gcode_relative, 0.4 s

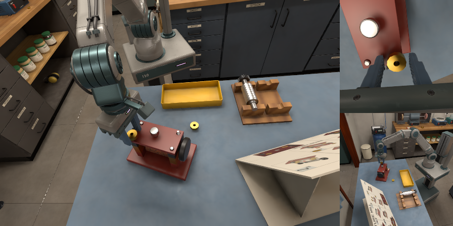R 642 -178 137, 1 -1 -100, 71 -70 1, 39. Camera 947 -120 548, -62 11 -77, 32 94 -12

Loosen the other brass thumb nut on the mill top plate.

G91 G1 X0.1 Y0.2 Z0.3 A0.2 B-0.4 C-47.3 S39.3
